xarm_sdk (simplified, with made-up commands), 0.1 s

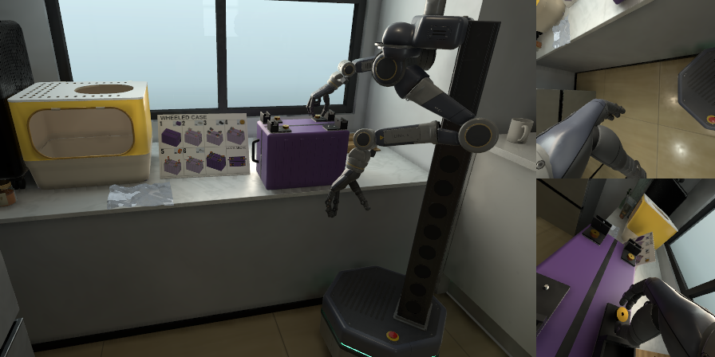R 479 -233 968, 0 0 -100, 84 54 0, 28, tips 15 26 124, 24 69 126, 6 69 125, -10 41 63, -22 40 57. L 128 305 812, -44 26 -86, -90 -4 44, 96, tips 15 12 123, 21 -106 124, 4 -106 125, -13 -107 122, -28 -104 102. Base. Camera -150 1357 1392, 44 -80 -41, -87 -50 3
right.set_servo_cartesian([479.5, -232.7, 967.6, 179.8, -0.1, 122.6])
right.set_gripper_position(249)
right.move_thumb(15.0, 25.7, 123.9)
right.move_index(23.6, 68.5, 125.5)
right.move_middle(6.4, 69.2, 125.4)
right.move_ring(-10.2, 40.6, 63.3)
right.move_little(-22.3, 40.3, 56.9)
left.set_servo_cartesian([127.7, 305.3, 812.4, 152.8, 14.4, -94.8])
left.set_gripper_position(850)
left.move_thumb(15.1, 12.1, 123.1)
left.move_index(21.1, -105.7, 124.2)
left.move_middle(4.0, -106.2, 125.3)
left.move_ring(-12.5, -106.9, 121.6)
left.move_little(-28.1, -104.4, 102.2)
base.move(0.0, 0.0, 0.0)

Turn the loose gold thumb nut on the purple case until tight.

right.set_servo_cartesian([481.3, -233.5, 967.9, 179.3, -0.3, 139.1])
right.set_gripper_position(252)
right.move_thumb(15.0, 24.7, 124.9)
right.move_index(23.5, 68.4, 125.5)
right.move_middle(6.4, 68.4, 125.2)
right.move_ring(-10.3, 40.6, 65.3)
right.move_little(-22.1, 40.4, 57.6)
left.set_servo_cartesian([127.6, 305.2, 812.4, 152.7, 14.4, -94.8])
